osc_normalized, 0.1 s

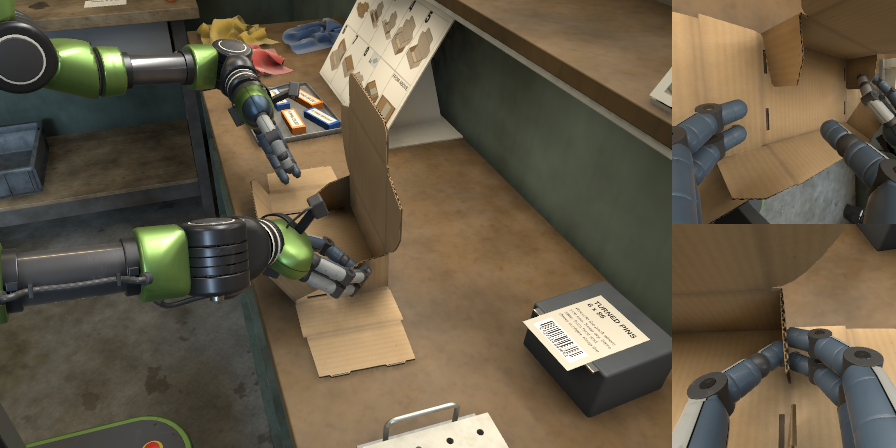R 534 -109 41, 82 0 -57, 0 -100 1, 0, tips 0 -5 144, 12 8 145, -12 8 146. L 497 136 72, 29 -66 -69, -17 -75 64, 60, tips 0 39 145, 12 -38 147, -12 -38 147. Base. Camera 343 -656 554, 23 77 -60, 96 -29 0

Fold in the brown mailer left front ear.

[0.000, 0.000, 0.000, 0.000, 0.000, 0.000, 1.00, 0.000, 0.000, 0.000, 0.000, 0.000, 0.000, 0.000, 0.000, 0.000, -0.133, 0.018, -0.011, 0.009, 0.011, -0.012, 0.05, 0.000, 0.000, 0.000, 0.000, 0.000, 0.000, 0.000, 0.000, 0.000, 0.000, 0.000, 0.000]
